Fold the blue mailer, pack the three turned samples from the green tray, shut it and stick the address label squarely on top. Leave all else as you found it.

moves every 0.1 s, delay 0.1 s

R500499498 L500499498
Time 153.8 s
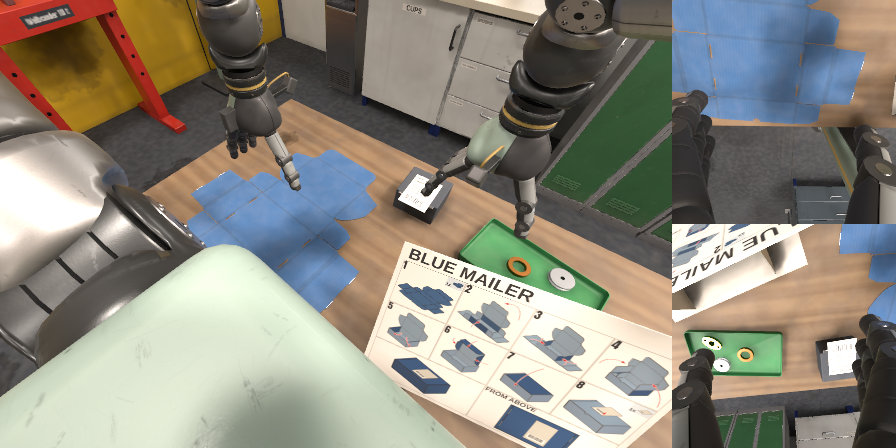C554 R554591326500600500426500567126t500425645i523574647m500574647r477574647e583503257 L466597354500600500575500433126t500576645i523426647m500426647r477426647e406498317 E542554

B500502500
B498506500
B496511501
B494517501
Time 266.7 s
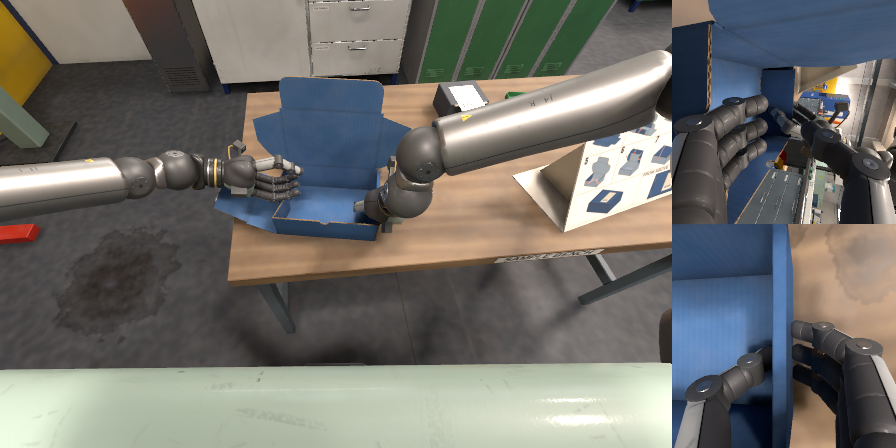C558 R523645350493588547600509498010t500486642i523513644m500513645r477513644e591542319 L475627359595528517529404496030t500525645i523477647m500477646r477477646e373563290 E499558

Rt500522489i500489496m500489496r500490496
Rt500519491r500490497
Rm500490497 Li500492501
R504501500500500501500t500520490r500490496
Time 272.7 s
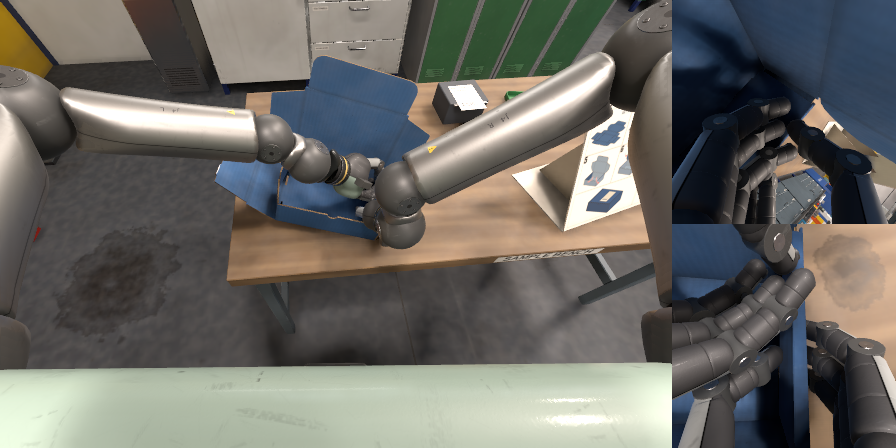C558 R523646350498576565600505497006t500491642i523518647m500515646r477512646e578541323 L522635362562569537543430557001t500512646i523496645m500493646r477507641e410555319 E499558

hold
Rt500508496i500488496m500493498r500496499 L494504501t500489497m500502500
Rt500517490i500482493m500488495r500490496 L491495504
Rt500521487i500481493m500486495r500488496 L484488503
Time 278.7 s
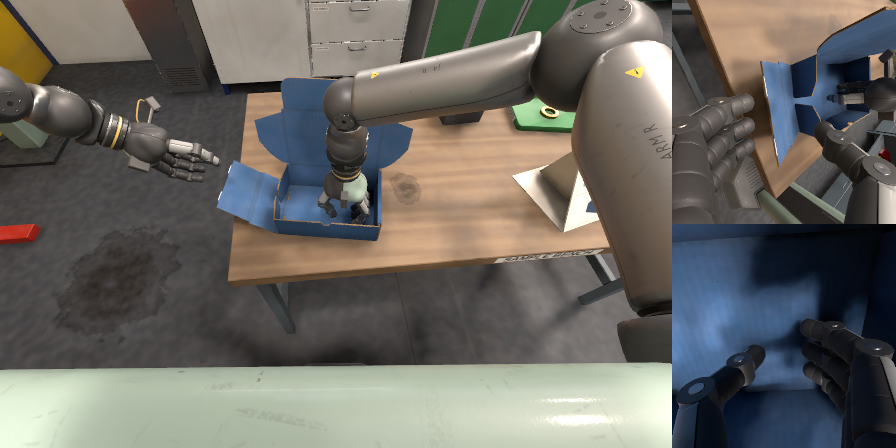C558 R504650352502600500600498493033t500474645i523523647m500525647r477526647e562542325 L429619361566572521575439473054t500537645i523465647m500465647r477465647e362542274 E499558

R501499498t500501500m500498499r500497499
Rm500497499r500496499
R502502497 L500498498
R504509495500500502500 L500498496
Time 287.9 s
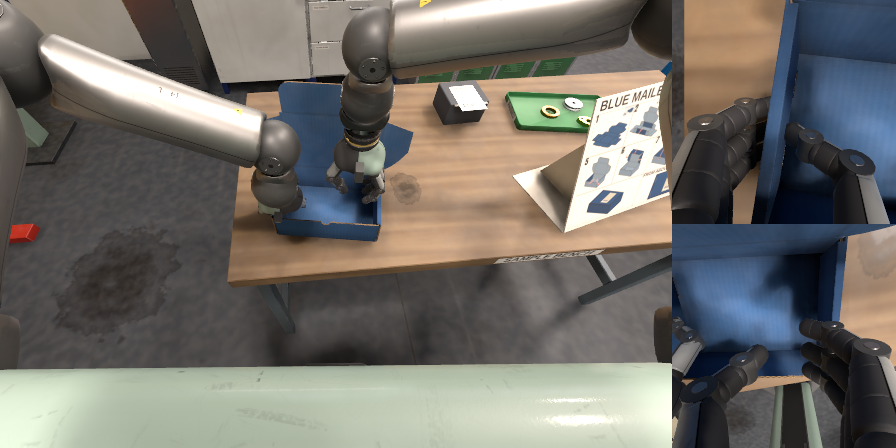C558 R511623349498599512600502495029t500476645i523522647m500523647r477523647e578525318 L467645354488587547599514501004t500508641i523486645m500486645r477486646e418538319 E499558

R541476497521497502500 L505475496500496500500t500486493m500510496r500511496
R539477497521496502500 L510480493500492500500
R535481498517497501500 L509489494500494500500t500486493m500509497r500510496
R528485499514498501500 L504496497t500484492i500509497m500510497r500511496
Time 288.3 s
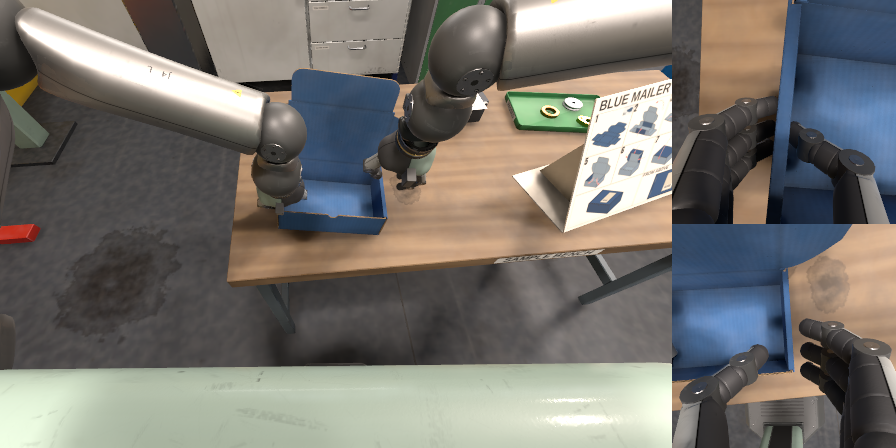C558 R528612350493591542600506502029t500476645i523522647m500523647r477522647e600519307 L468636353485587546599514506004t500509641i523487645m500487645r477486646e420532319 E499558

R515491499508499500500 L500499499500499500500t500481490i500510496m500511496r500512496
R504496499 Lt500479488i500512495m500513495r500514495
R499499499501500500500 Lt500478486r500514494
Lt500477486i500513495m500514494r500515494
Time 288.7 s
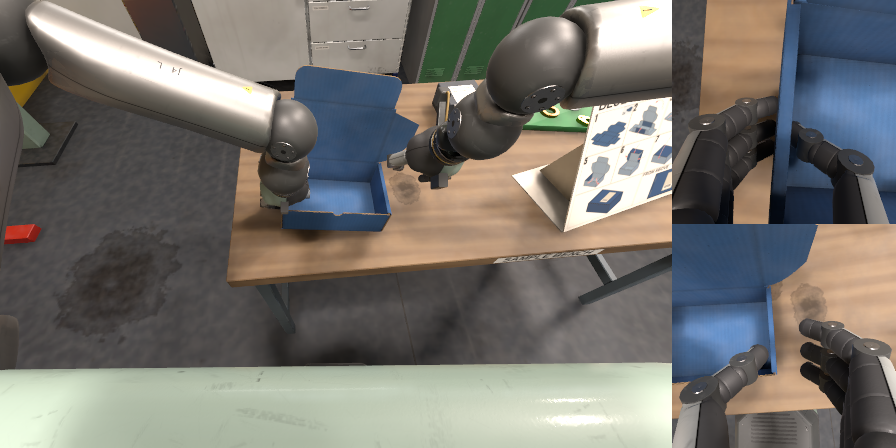C558 R536607350492584553600507505029t500476645i523522647m500523647r477522647e609519301 L469635352483587546599514509004t500508642i523487646m500487646r477486646e421532319 E499558

hold
hold
hold
hold
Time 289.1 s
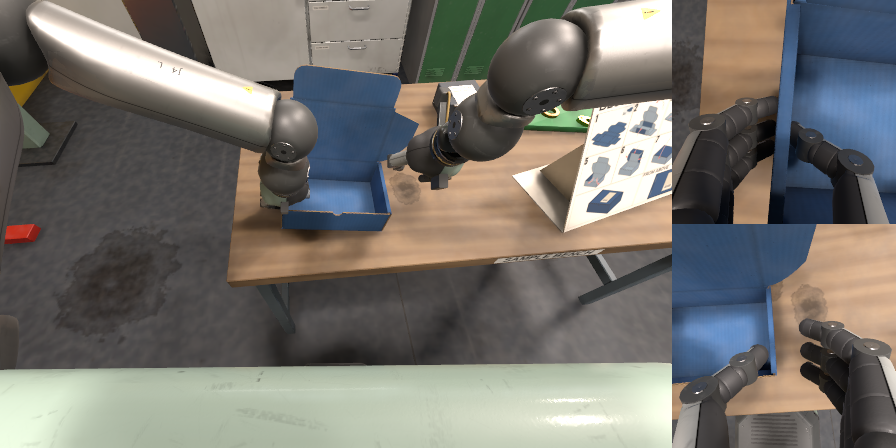C558 R536607350491584554600507505029t500476645i523522647m500523647r477522647e609520301 L469635352483587546599514509004t500508642i523487646m500487646r477487646e421532319 E499558

R498499498 L498500498
hold
hold
hold
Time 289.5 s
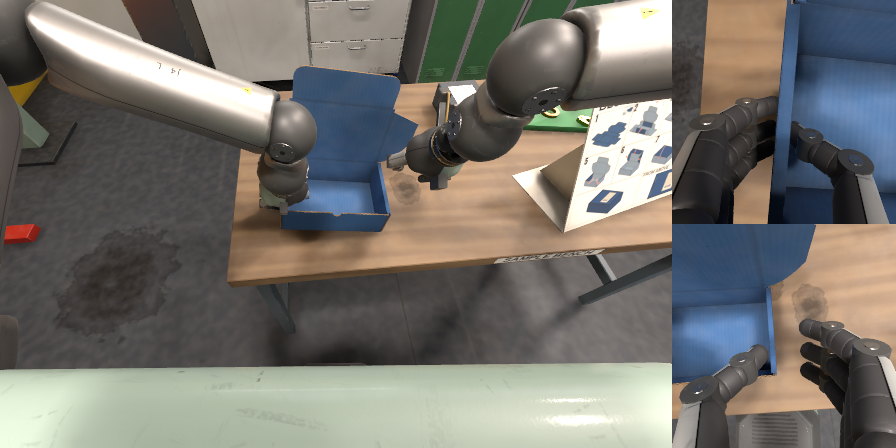C558 R536607350491584553600507505029t500476645i523522647m500523647r477522647e609520301 L469635352483587546599514509004t500508642i523487646m500487646r477487646e421532319 E499558

hold
B503495504
B507487510
B511478516
B515471521
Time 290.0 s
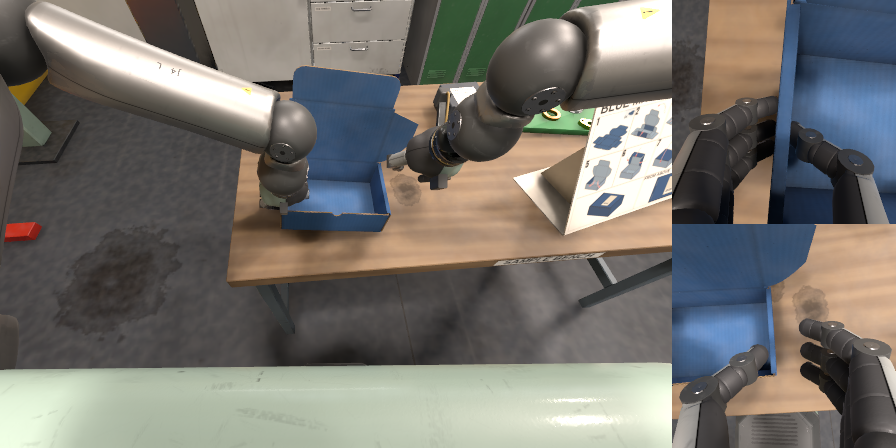C558 R536607350492584554600507505029t500476645i523522647m500523647r477522647e610520302 L469635352484587546599514509004t500508642i523487646m500487646r477487646e422532320 E499558

B520463526
B524457531
B527452536
B530447540
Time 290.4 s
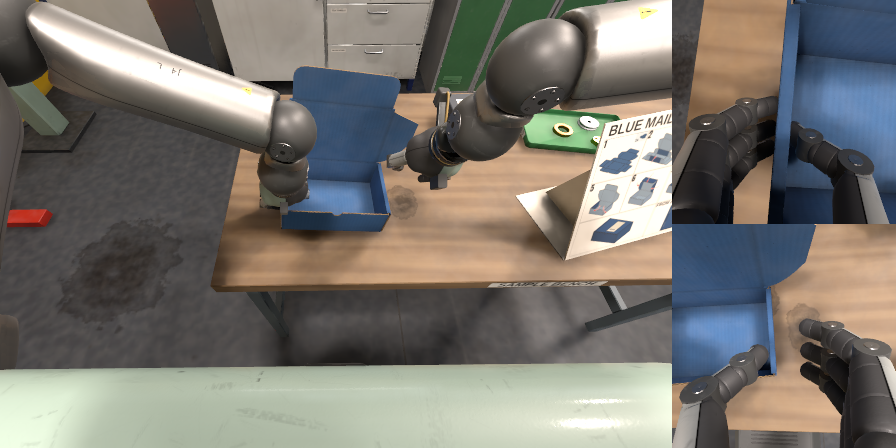C558 R536607350492584554600507505029t500476645i523522647m500523647r477522647e609520301 L469635352483587546599514509004t500508642i523487646m500487646r477487646e421532319 E499558

B531444542
B533442544
B533441544
B533441544
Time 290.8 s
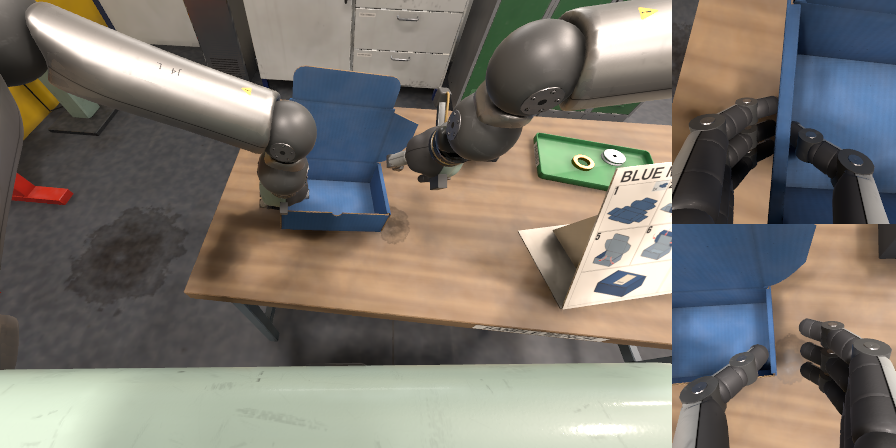C558 R536607350491584553600507505029t500476645i523522647m500523647r477522647e609520301 L469635352483587546599514509004t500508642i523487646m500487646r477487646e421532319 E499558

Lt500476485m500513495 B533442543
B531445541
B529449538
B526453535
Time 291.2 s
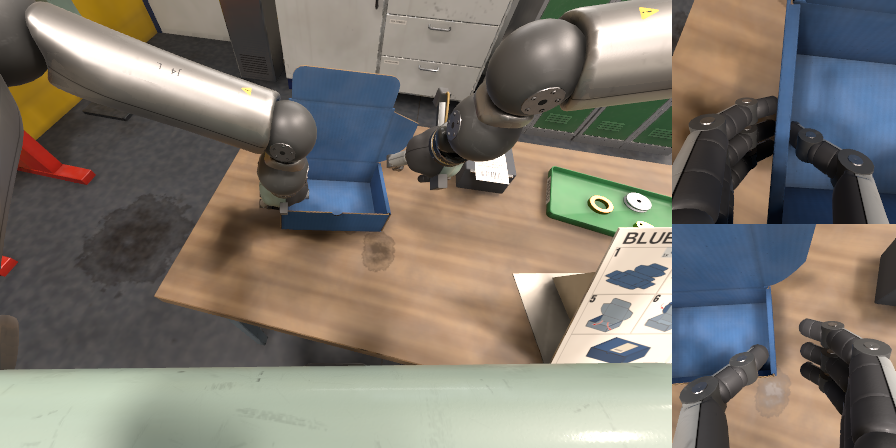C558 R535607350491584553600507505029t500476645i523522647m500523647r477522647e608520301 L468635352483587546599514509004t500508642i523487646m500487646r477487646e420532319 E499558

B522459530
B518466526
B515473521
B510481514
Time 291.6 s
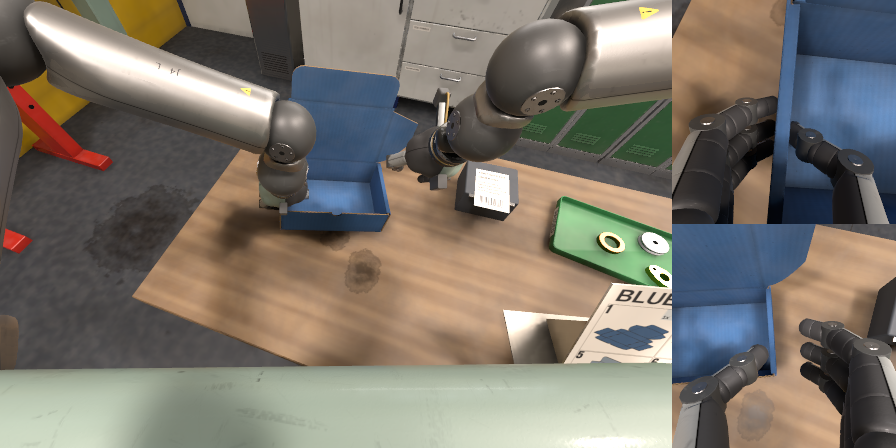C558 R535607349491584553600507505029t500476645i523522647m500523647r477522647e608519301 L468635352483587546599514509004t500508642i523487646m500487646r477487646e420532318 E499558

B505489507
hold
hold
hold
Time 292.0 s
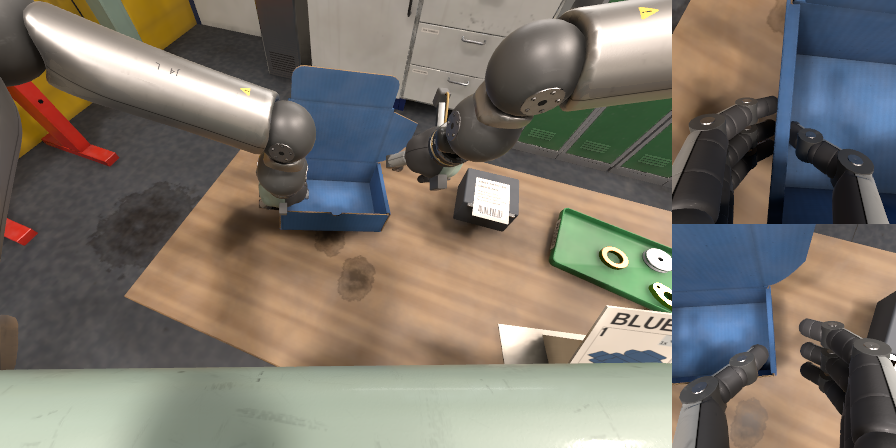C558 R535607349491584553600507505029t500476645i523522647m500523647r477522647e608519300 L468635352483587546599514509004t500508642i523487646m500487646r477487646e420532318 E499558

hold
hold
hold
hold
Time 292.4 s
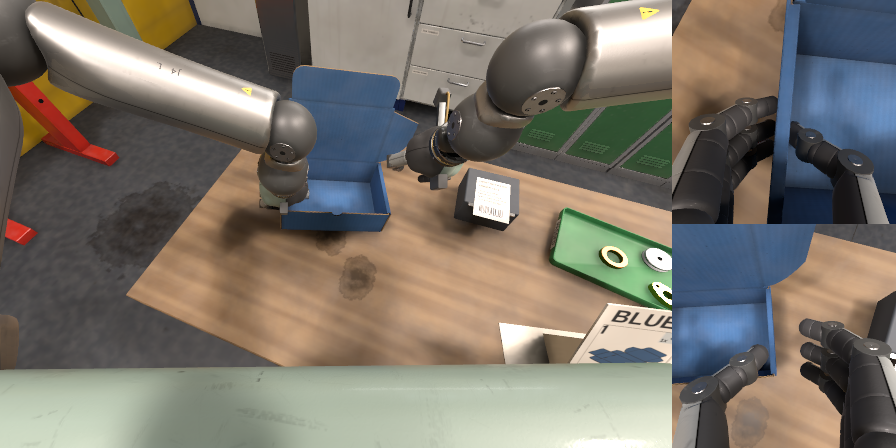C558 R536607350492584553600507505029t500476645i523522647m500523647r477522647e609520301 L469635352483587546599514509004t500508642i523487646m500487646r477487646e421532319 E499558

hold
L499508498
L500518498
L500520498
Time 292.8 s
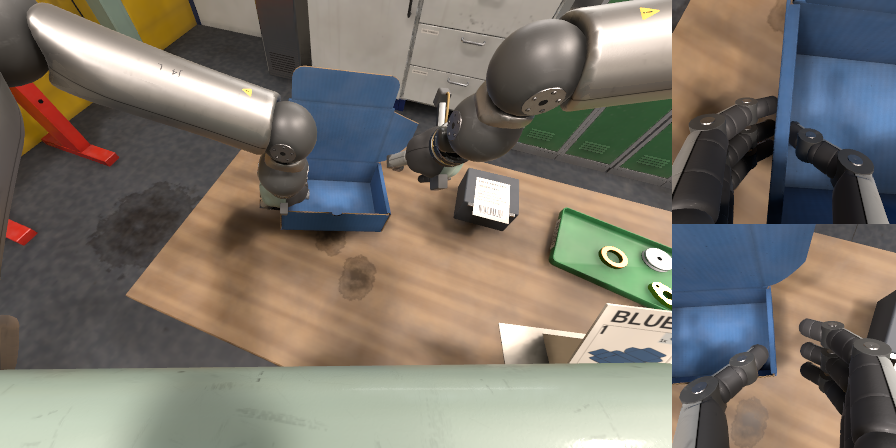C558 R536607350491584553600507505029t500476645i523522647m500523647r477522647e609520301 L469637352483587546599514509003t500508642i523487646m500487646r477487646e421533319 E499558

L500516498501500499500
L499513497
L499510498t500479487i500513495m500513495r500513495
L500505499t500484491i500510497m500510497r500510497
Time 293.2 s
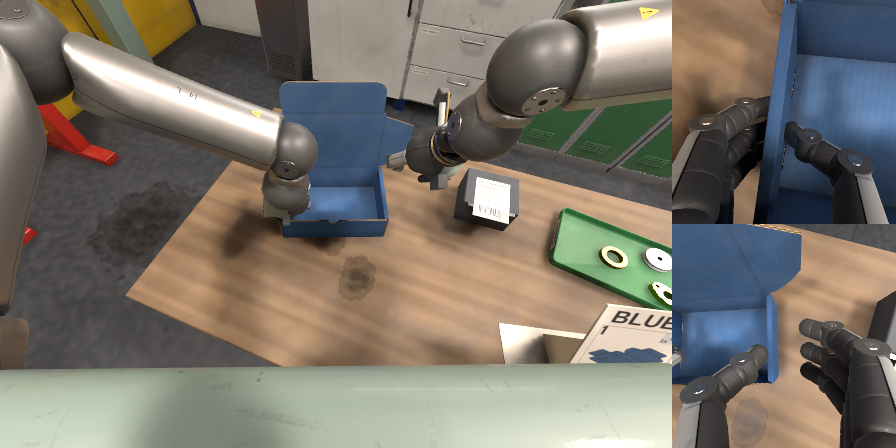C558 R536607349491584553600507505029t500476645i523522647m500523647r477522647e609520301 L469645351484587546599514509003t500507641i523486646m500486646r477486646e422538320 E499558

Lt500484491i500511496m500511496r500511496
Lt500481489i500513495m500513495r500513495
Lt500479487i500515494m500515494r500515494
L499502499t500478486
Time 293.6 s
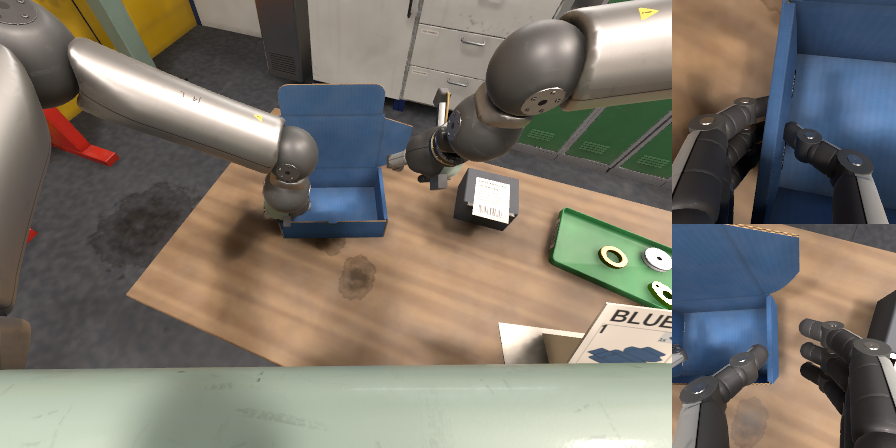C558 R536607350491584554600507505029t500476645i523522647m500523647r477522647e609520301 L469645352484587547599514509003t500506641i523486647m500486646r477486646e423539321 E499558

L499500499
L498498499t500483490i500512496m500512496r500512496
Lt500494497i500504499m500504499r500504499
L499498499t500501500i500499500m500499500r500499500
hold
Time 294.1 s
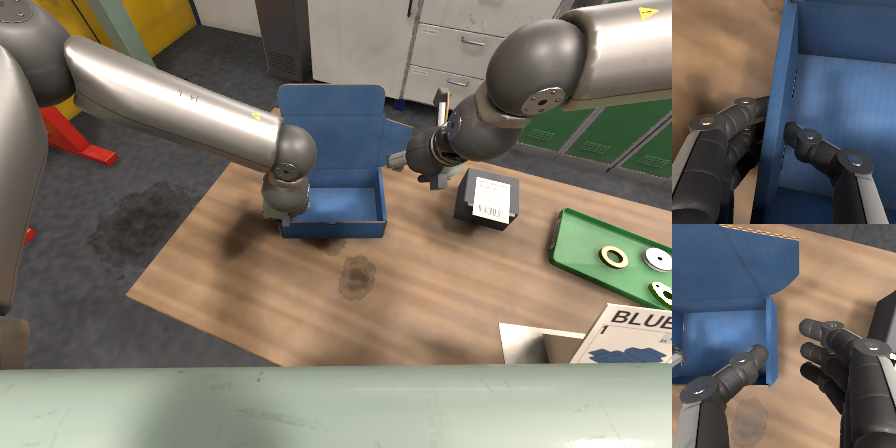C558 R536607350491584553600507505029t500476645i523522647m500523647r477522647e609520301 L468645352484587546599514509004t500507641i523486647m500486647r477485647e422539320 E499558

Li500499500m500499500
Lt500500499i500499500r500500499
Lt500502500i500497500m500497500r500497500
Lt500510501i500494499m500493499r500493499
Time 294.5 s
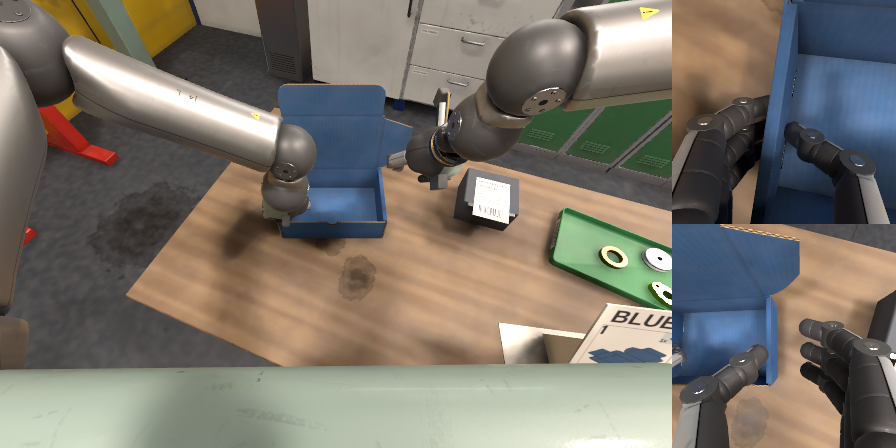C558 R536607350491584553600507505029t500476645i523522647m500523647r477522647e609520301 L469645352484587546599513509007t500509641i523484647m500484647r477484647e422539320 E499558

Lt500516503i500493500m500493500r500492500
Lt500513503i500495500m500495500r500495500
hold
hold
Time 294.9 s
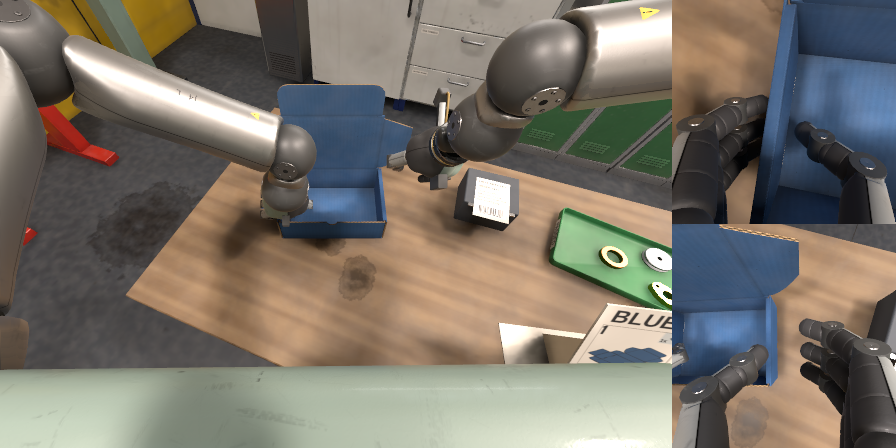C558 R536607350491584553600507505029t500476645i523522647m500523647r477522647e609520301 L469645352484587546599513509026t500521643i523478647m500477647r477477646e422539320 E499558

Lt500502501
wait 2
R500497499 L500497499
R500492499e500494501 L500492499e502492500
R499484499e499486501 L500484499e502485500
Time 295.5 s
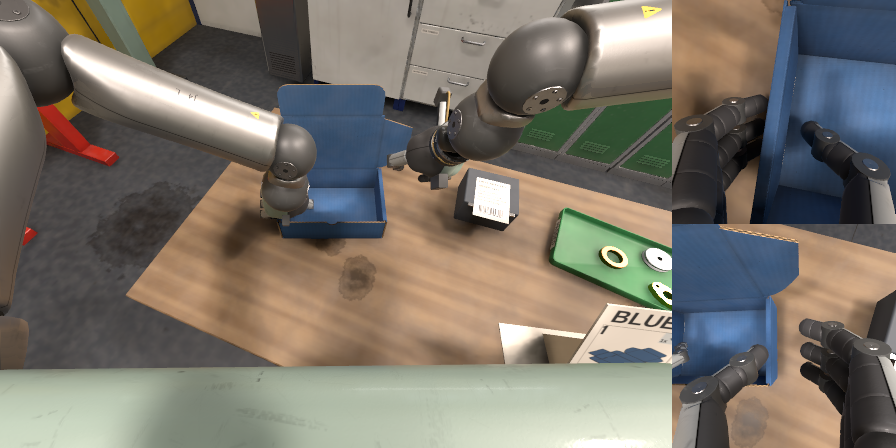C558 R536607350491584553600507505029t500476645i523522647m500523647r477522647e609520301 L469644352484587546599513509031t500525645i523477647m500476647r477477646e422539320 E499558

R499478499e499481500 L499478499e500480500
R499475498e500479499 L499475498e499479499
R499476499e500480500 L499476499e499480500
R500480499e500482501 L500480499e500482500
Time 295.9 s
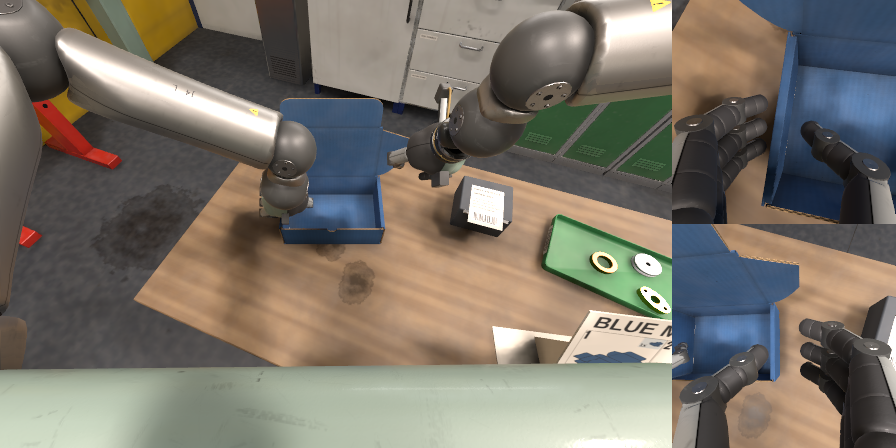C558 R536605350491584554600507505029t500476645i523522647m500523647r477522647e609520300 L469643352484587546599513509031t500525645i523477647m500476647r477477646e422538320 E499558

R500481499e500482501 L500481499e501482501
R499480499e500481501 L500480499e501481500
R499480498e500482501 L499480499e500481500
R499479498e500482501 L499479499e500482500
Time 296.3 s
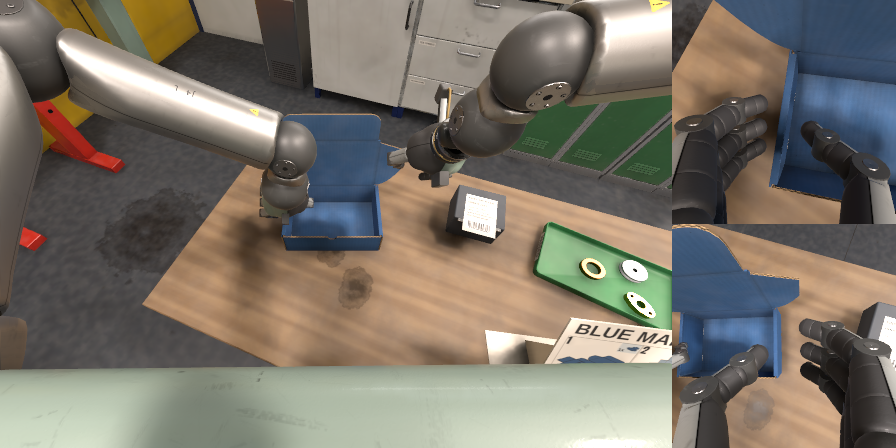C558 R536605350491584553600507505029t500476645i523522647m500523647r477522647e609520300 L469643351484587546599513509031t500525645i523477647m500476647r477477646e422538320 E499558

R500480499e500482501 L499480499e500482500
R500484499e499483502 L500484499e501484501
R499491499e499489503 L500491499e502491501
hold
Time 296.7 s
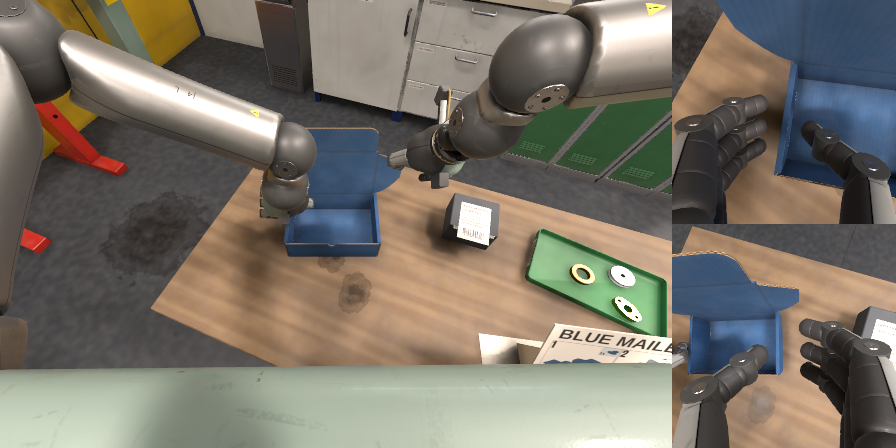C558 R536607350492584553600507505029t500476645i523522647m500523647r477522647e609520300 L469644352484587546599513509031t500525645i523477647m500476647r477477646e422538320 E499558

hold
hold
hold
hold
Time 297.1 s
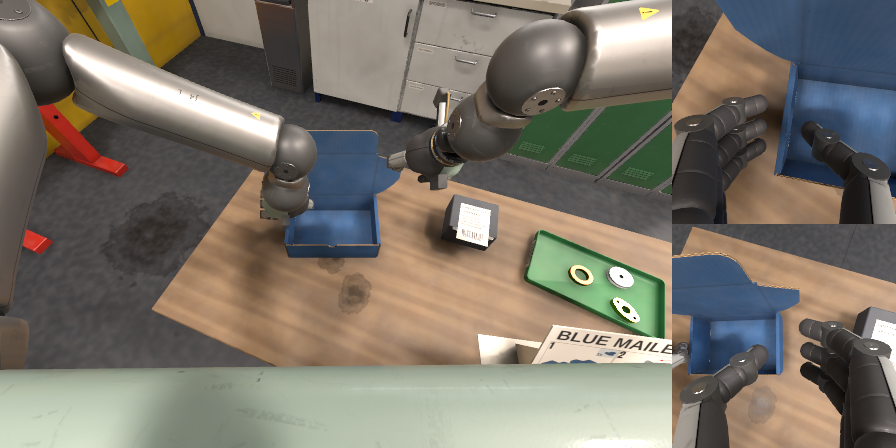C558 R536607349491584553600507505029t500476645i523522647m500523647r477522647e609519301 L469645351484587546599513509031t500525645i523477647m500476647r477477646e422538320 E499558

E490500
E466500
E433499
E403499
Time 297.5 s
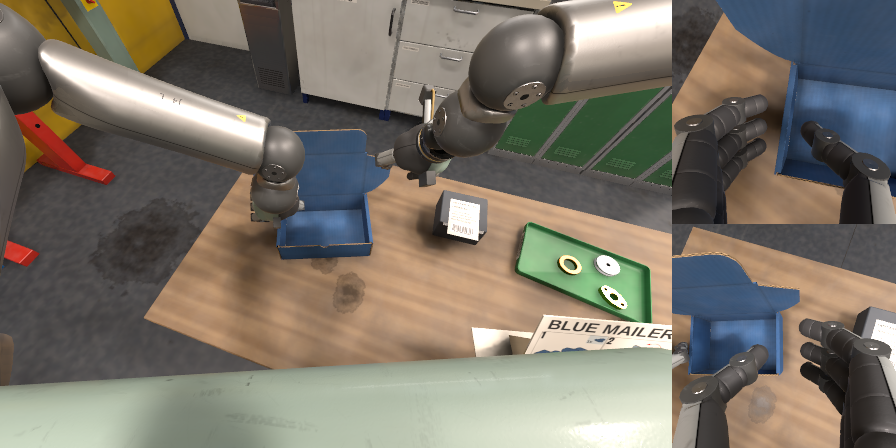C558 R526607352487584553599507513029t500476645i523522647m500523647r477522647e603519309 L460645349480587545598513517031t500525645i523477647m500476647r477477646e416538314 E495558

E388499
E391499
E413499
E446500
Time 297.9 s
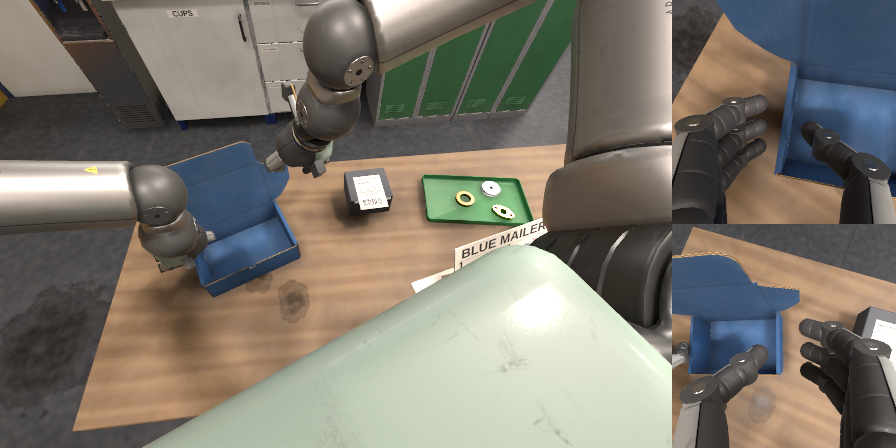C558 R471607352465584542583507555029t500476645i523522647m500523647r477522647e559520347 L413645319463587532580513558031t500525645i523477647m500476647r477477646e389538269 E469557

hold
hold
hold
hold
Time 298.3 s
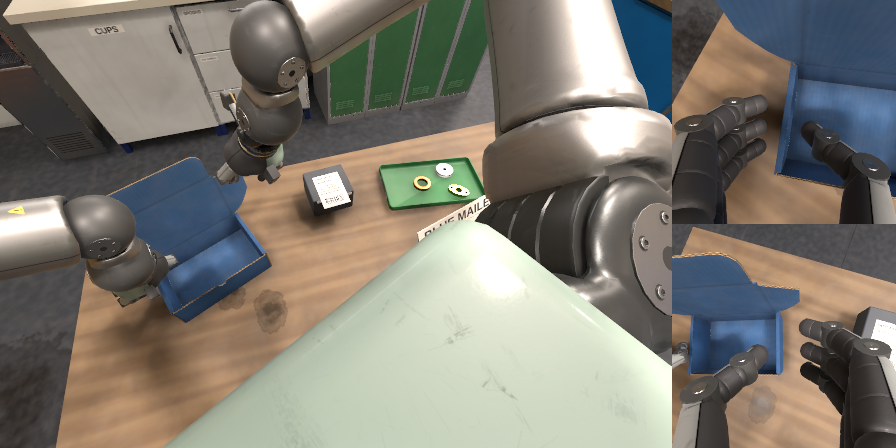C558 R456607347460584537575507566029t500476645i523522647m500523647r477522647e543519354 L402645307459587526572513568031t500525645i523477647m500476647r477477646e385538254 E461557

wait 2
R511503505499502499500t500498500i500501500m500501500r500502500 L491499489502502498500
R523508511498504499500t500495500i500505500m500505500r500505500 L481499478505505495500
R531512514497505498500t500492500i500508500m500508500r500508500 L473500469507507492500e459498431
R534514516496505498500t500489500i500511500m500510500r500510500 L470500465508507491500e461498415
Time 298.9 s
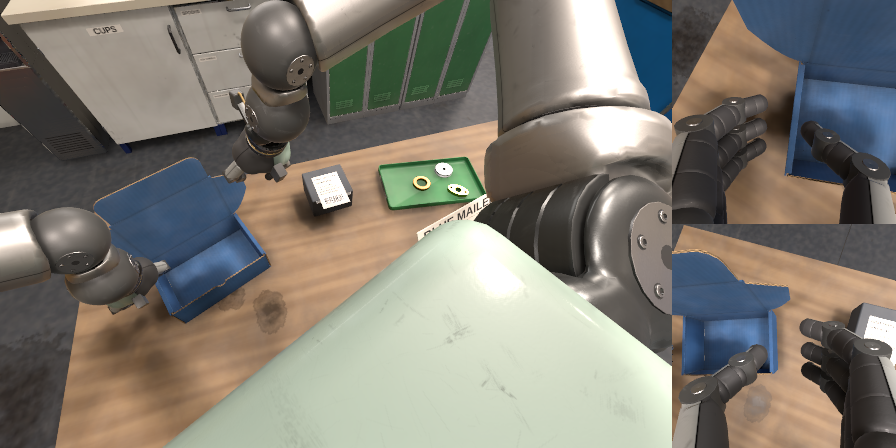C558 R460609350462585536577507563032t500475645i523524647m500524647r477524647e548522354 L398645303463588530574509566031t500525645i523477647m500476647r477477646e378538244 E461557

R536515518496505498500t500488500i500511500m500511500r500511500 L469499464509507491500
R537515519496506498500t500488500i500512500m500511500r500512500 L469499465509507491500
R538515520496506497500t500488500i500512500m500512500r500512500 L472500467509507491500
R540517521496506497500t500488500i500512500m500512500r500512500e536517491 L476500472508507492500e502526414
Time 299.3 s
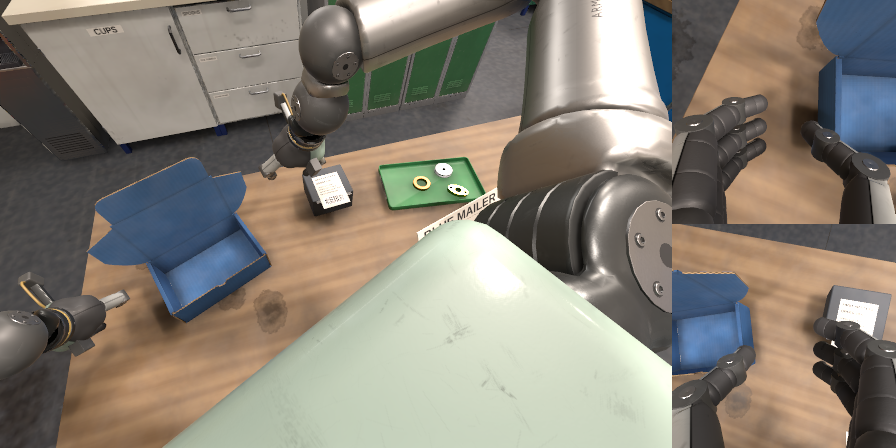C558 R476616358467588534582509557056t500462645i523537647m500537647r477536647e567530354 L386645289478587544581491558031t500525645i523477647m500476647r477476646e365540205 E461557

R541518522495507497500t500487500i500511500m500512500r500512500e535517489 L482499479506505495500e506523438
R542518523495507497500e534519487 L491499489e504512470
R544519524496507497500t500494499i500504499e533519485 Le501503494
R543518524496506498500e529517484 L501500501
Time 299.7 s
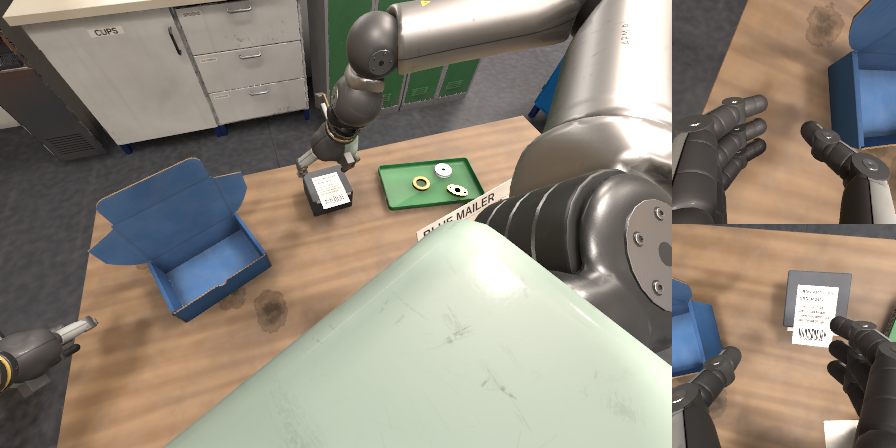C558 R494625368475592530587509548083t500449646i523550647m500550647r477550647e583539350 L378645281488584553583479551031t500525645i523477647m500476647r477476646e367549179 E461557

R542518523495506498500e525518485
R542517522496507497500e522518486
R542517521496507497500
R542517522496507497500
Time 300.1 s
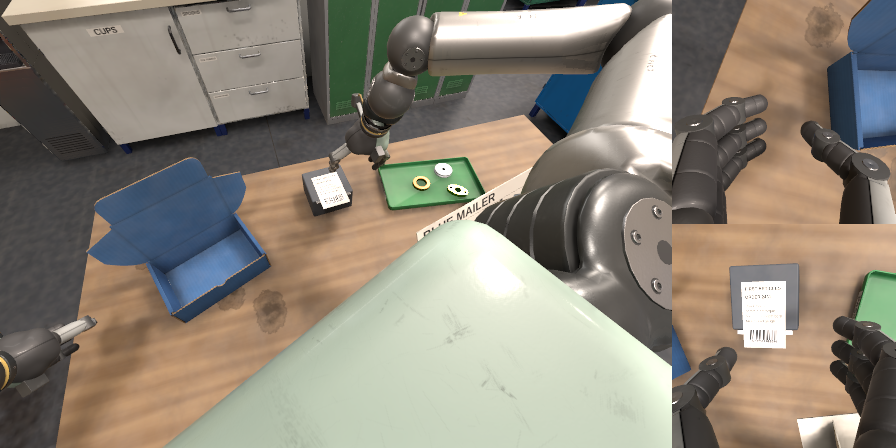C558 R512633378481595525592508538087t500446645i523551646m500552647r477552647e595547342 L378645280488584553583480551031t500525645i523477647m500476647r477476646e366549178 E461557

R542517523496507497500
R542518523495506497500
R542518522495506497500
R542517522496507497500
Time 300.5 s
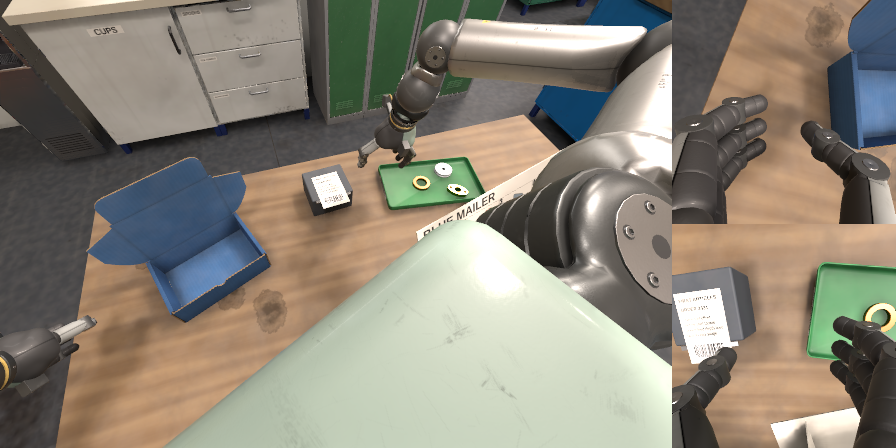C558 R531641388487597520596507529088t500446645i523551646m500552647r477552647e601551338 L378645281488584553583480551031t500525645i523477647m500476647r477476646e366549178 E461557

R542517522496507497500
R542517522496507497500
R542518522496507497500
R541518522496506497500
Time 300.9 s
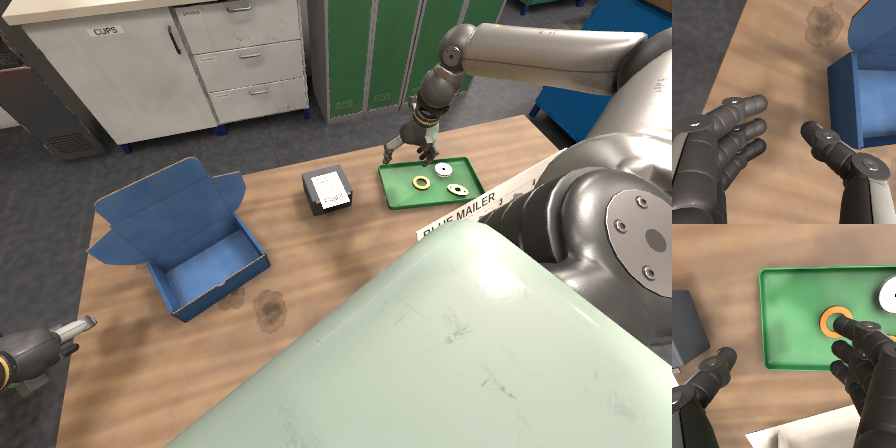C558 R549649398493599514598505518088t500446645i523551646m500552647r477552647e601552337 L378645281488584553583480551031t500525645i523477647m500476647r477476646e366549178 E461557

R541517522496506497500
R542517522496507497500
R542517522496507497500
R541517522496506497500
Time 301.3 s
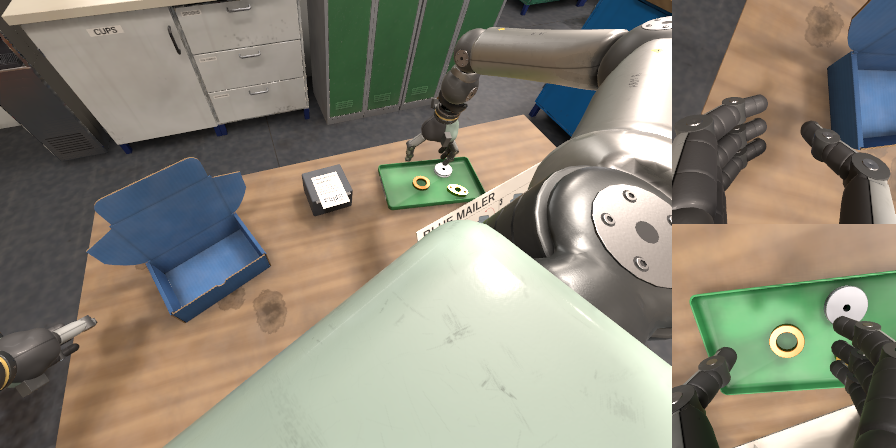C558 R568657408498600507600502508088t500446645i523551646m500552647r477552647e596552342 L378645281488584553583480551031t500525645i523477647m500476647r477476646e366549178 E461557

R538516520496506497500
R533514517497505498500
R523509512498503498500
R511503504
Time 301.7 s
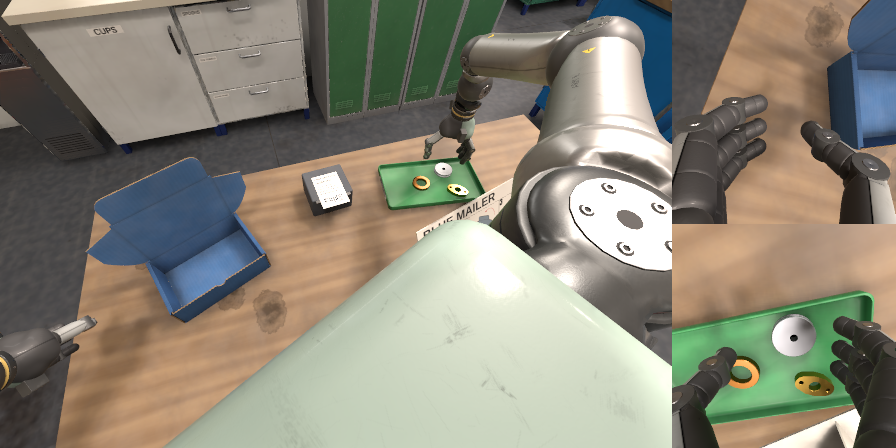C558 R584665417501600501600499499088t500446645i523551646m500552647r477552647e583557350 L378645280488584553583480551031t500525645i523477647m500476647r477476646e366549178 E461557

hold
hold
hold
hold
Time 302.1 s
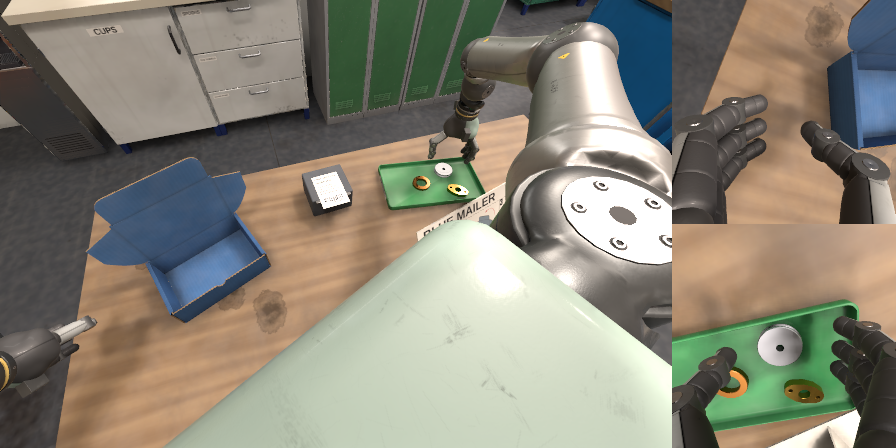C558 R587666419503600500600497498088t500446645i523551646m500552647r477552647e580558351 L378645280488584553583480551031t500525645i523477647m500476647r477476646e366549178 E461557

hold
R499498499
hold
L500500498
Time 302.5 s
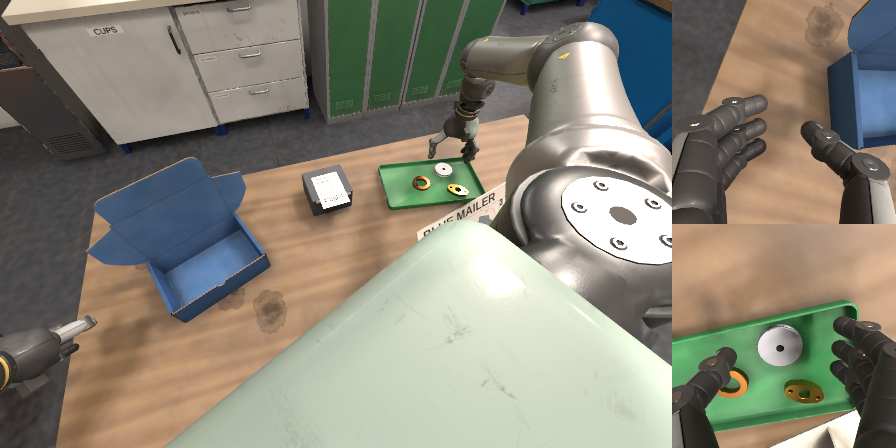C558 R587666419503600500600497498088t500446645i523551646m500552647r477552647e580558351 L378645280488584553583480551031t500525645i523477647m500476647r477476646e366549178 E461557

hold
hold
R499506491500508500500t500503500i500498500m500499500r500499500
R497513484500515500500m500498500r500497500
R498517486500512500500
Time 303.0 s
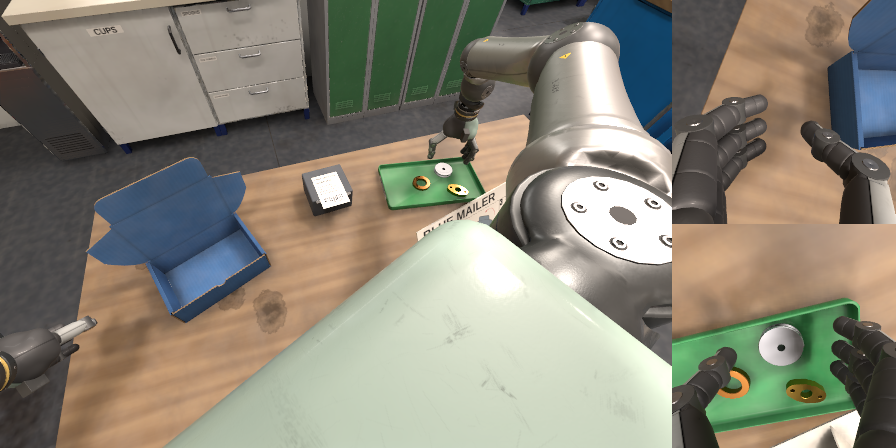C558 R587667417503600500600497494087t500447645i523551646m500552647r477552647e581558351 L378645280488584553583480551031t500525645i523477647m500476647r477476646e366549178 E461557

R499518491500507500500m500498500 L500499499
R498517495
R499513498501501500500
R499507499
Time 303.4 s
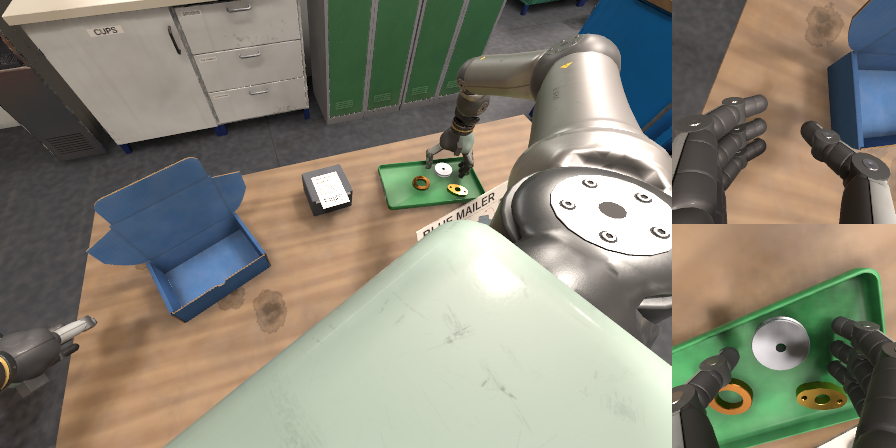C558 R586675414503600499598497481083t500449645i523550646m500550647r477549647e582562350 L378645281488584553583480551031t500525645i523477647m500476647r477476646e366549178 E461557

hold
hold
R501503499499500500500t500500501
hold
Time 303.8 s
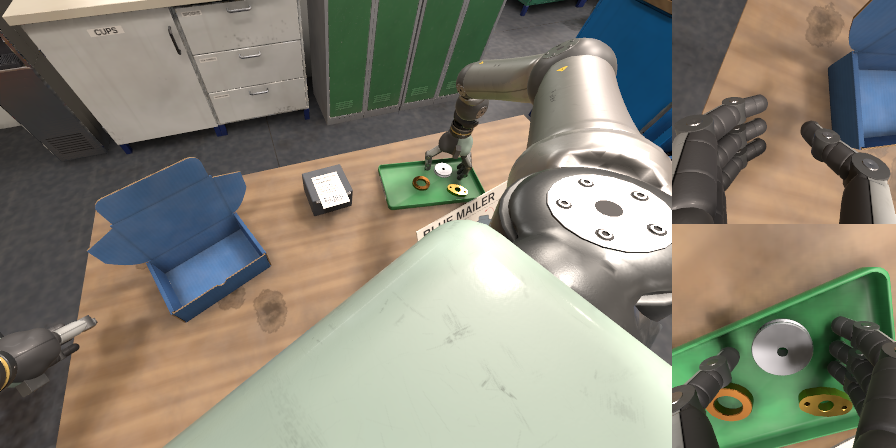C558 R586676414502600500598498481083t500449644i523550646m500549647r477549647e582562350 L378645281488584553583480551031t500525645i523477647m500476647r477476646e366549179 E461557

hold
R500502499
R500501499t500502500i500498500m500498500r500498500
Rt500505500i500494500m500495500r500495500
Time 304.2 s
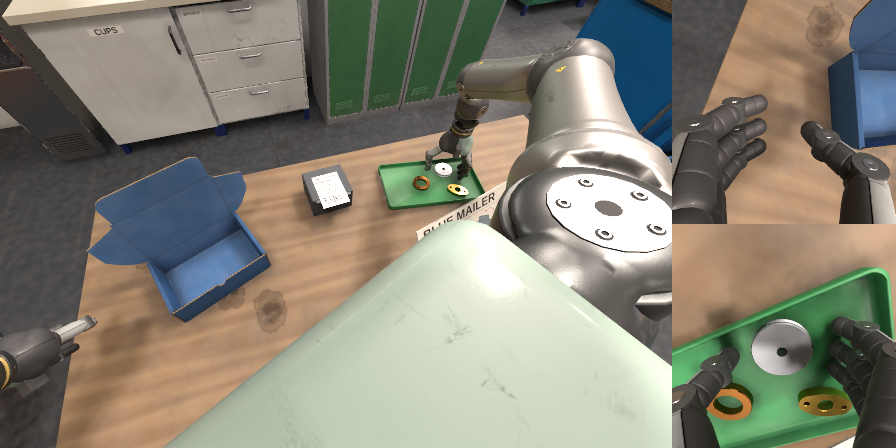C558 R586676414502600499598498481082t500449645i523550646m500549647r477549647e582563351 L378645281488584553583480551031t500525645i523477647m500476647r477476646e366549179 E461557

Rt500509500i500491500m500491500r500491500
Rt500512500i500489500m500489500r500489500
Ri500489500m500488500r500488500
Rt500509500i500489500m500488500r500488500
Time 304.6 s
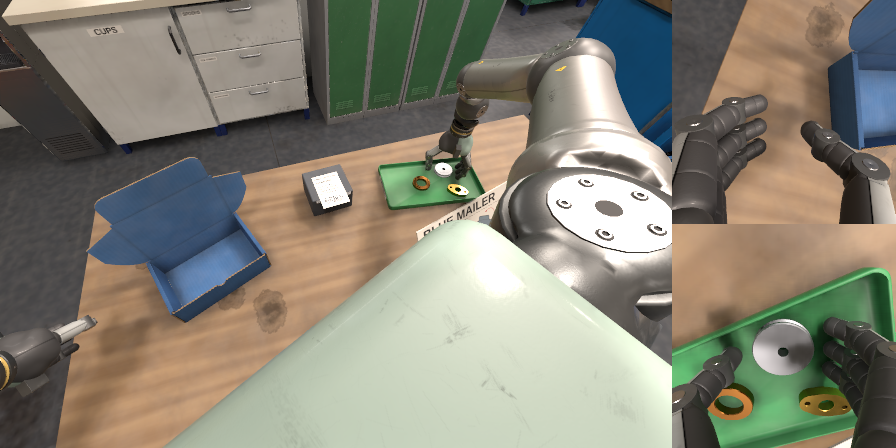C558 R586676414502600499598498481072t500453645i523541646m500542647r477542647e582562350 L378645281488584553583480551031t500525645i523477647m500476647r477476646e366549178 E461557

Rt500509500i500490500m500489500r500489500
Rt500511500i500495500m500495500r500495500
Rt500512500i500496500m500495500r500495500
Rt500503500i500499500m500498500r500498500
